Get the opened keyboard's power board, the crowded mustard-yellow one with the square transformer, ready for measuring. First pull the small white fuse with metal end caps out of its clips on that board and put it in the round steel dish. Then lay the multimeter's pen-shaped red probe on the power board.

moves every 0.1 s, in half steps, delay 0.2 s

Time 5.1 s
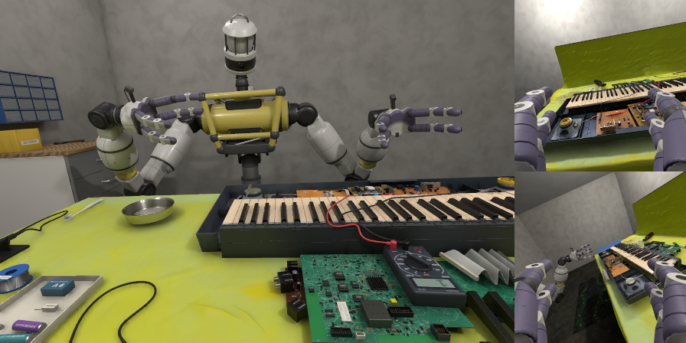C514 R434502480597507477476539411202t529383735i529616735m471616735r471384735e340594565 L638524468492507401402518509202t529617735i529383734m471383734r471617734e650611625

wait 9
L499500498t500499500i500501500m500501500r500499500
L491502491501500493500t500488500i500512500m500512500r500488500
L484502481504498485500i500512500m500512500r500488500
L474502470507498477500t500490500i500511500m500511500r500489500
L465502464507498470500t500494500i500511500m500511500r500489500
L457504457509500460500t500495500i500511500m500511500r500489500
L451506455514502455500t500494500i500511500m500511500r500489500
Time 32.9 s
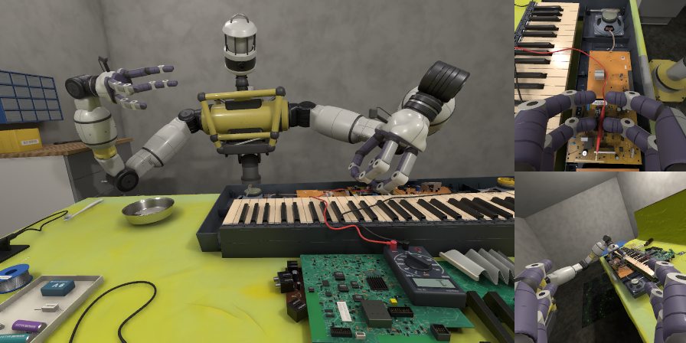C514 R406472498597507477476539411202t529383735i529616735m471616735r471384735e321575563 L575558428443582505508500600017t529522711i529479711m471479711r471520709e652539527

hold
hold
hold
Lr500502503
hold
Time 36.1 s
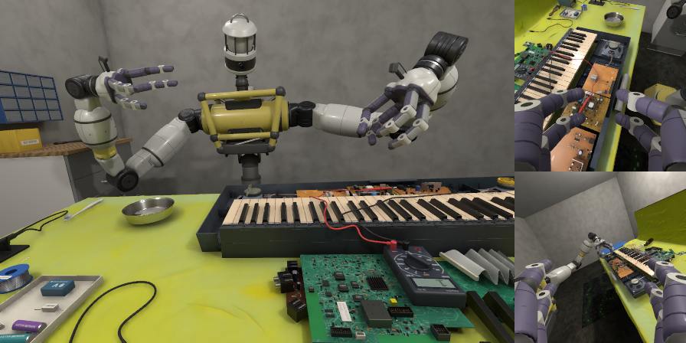C514 R406472498597507477476539411202t529383735i529616735m471616735r471384735e321575563 L592526446435574485478500598065t529545727i529455727m471455727r471545728e676530551

hold
hold
hold
hold
hold
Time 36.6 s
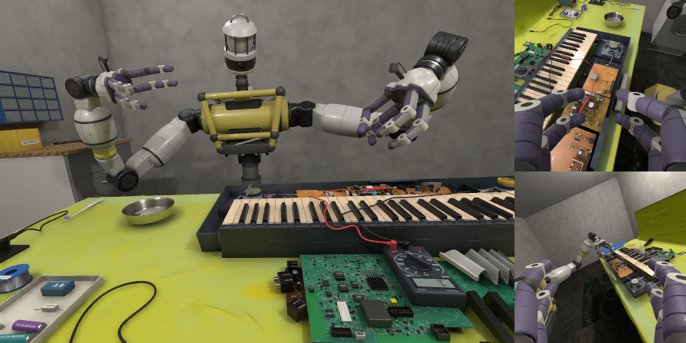C514 R406472498597507477476539411202t529383735i529616735m471616735r471384735e321575563 L592526446435574485478500598065t529545727i529455727m471455727r471545728e676530551

done
